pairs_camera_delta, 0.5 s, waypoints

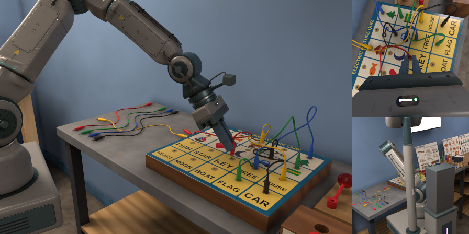R 136 70 757, 51 86 5, -44 31 -85, 9. Base. Camera 1222, 0 -94 -34

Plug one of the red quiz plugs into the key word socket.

position x=+0 y=+10 z=+3 rotation rx=+0.1 ry=-0.1 rz=+0.3 grip=-9 | base forward=+0 left=+0 turn_left=+0.0
